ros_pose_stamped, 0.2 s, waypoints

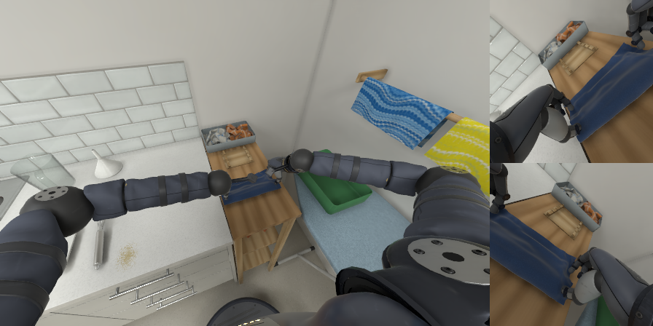R 522 -302 942, 0 0 -100, 100 7 0, 17, tips 15 25 124, 16 70 125, 6 44 75, -10 40 66, -22 40 59. L 523 -90 942, 0 0 -100, -99 15 0, 17, tips 15 -24 124, 15 -69 125, 7 -43 75, -10 -40 66, -21 -39 59. Base. Head -20 46. Camera 126 -28 1511, 66 -24 -72, -34 -94 0
right_pose: {position: {x: 0.5215, y: -0.3023, z: 0.9416}, orientation: {x: 0.684, y: 0.730, z: -0.001, w: 0.000}}
right_gripper: {position: 0.0171}
right_thumb: {thumb_x: 0.0150, thumb_y: 0.0245, thumb_z: 0.1245}
right_index: {index_x: 0.0156, index_y: 0.0696, index_z: 0.1255}
right_middle: {middle_x: 0.0063, middle_y: 0.0436, middle_z: 0.0745}
right_ring: {ring_x: -0.0099, ring_y: 0.0402, ring_z: 0.0657}
right_little: {little_x: -0.0216, little_y: 0.0395, little_z: 0.0593}
left_pose: {position: {x: 0.5232, y: -0.0898, z: 0.9417}, orientation: {x: 0.652, y: -0.758, z: 0.000, w: 0.002}}
left_gripper: {position: 0.0173}
left_thumb: {thumb_x: 0.0149, thumb_y: -0.0241, thumb_z: 0.1242}
left_index: {index_x: 0.0151, index_y: -0.0694, index_z: 0.1251}
left_middle: {middle_x: 0.0065, middle_y: -0.0434, middle_z: 0.0746}
left_ring: {ring_x: -0.0095, ring_y: -0.0399, ring_z: 0.0659}
left_little: {little_x: -0.0214, little_y: -0.0392, little_z: 0.0595}
base: {forward: 0.0000, left: 0.0000, turn_left: 0.000}
head: {pan: -0.350, tilt: 0.797}

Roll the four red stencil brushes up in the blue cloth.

right_pose: {position: {x: 0.5217, y: -0.3025, z: 0.9364}, orientation: {x: 0.683, y: 0.730, z: 0.000, w: 0.000}}
right_thumb: {thumb_x: 0.0152, thumb_y: 0.0245, thumb_z: 0.1245}
right_index: {index_x: 0.0155, index_y: 0.0698, index_z: 0.1254}
right_middle: {middle_x: 0.0063, middle_y: 0.0436, middle_z: 0.0746}
right_ring: {ring_x: -0.0099, ring_y: 0.0401, ring_z: 0.0658}
right_little: {little_x: -0.0210, little_y: 0.0395, little_z: 0.0586}
left_pose: {position: {x: 0.5233, y: -0.0900, z: 0.9365}, orientation: {x: 0.652, y: -0.758, z: 0.000, w: 0.002}}
left_gripper: {position: 0.0175}
left_thumb: {thumb_x: 0.0150, thumb_y: -0.0246, thumb_z: 0.1241}
left_index: {index_x: 0.0149, index_y: -0.0695, index_z: 0.1251}
left_middle: {middle_x: 0.0057, middle_y: -0.0435, middle_z: 0.0742}
left_ring: {ring_x: -0.0095, ring_y: -0.0398, ring_z: 0.0659}
left_little: {little_x: -0.0212, little_y: -0.0392, little_z: 0.0600}
